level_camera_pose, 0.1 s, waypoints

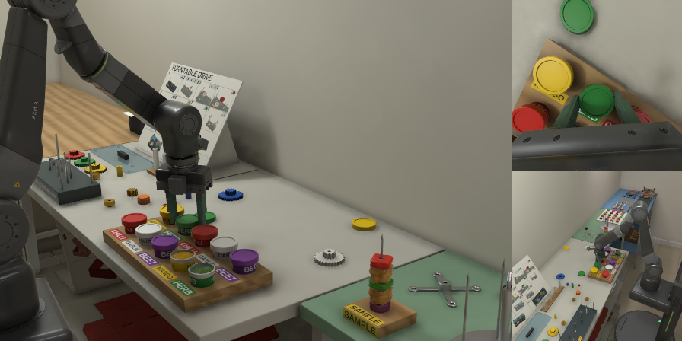R -160 571 1423, 3 100 8, 95 0 -32, 55. Base. Camera 629, -1 31 95, 100 2 0
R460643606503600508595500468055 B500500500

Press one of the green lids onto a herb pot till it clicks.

R460644606502600507595500468074
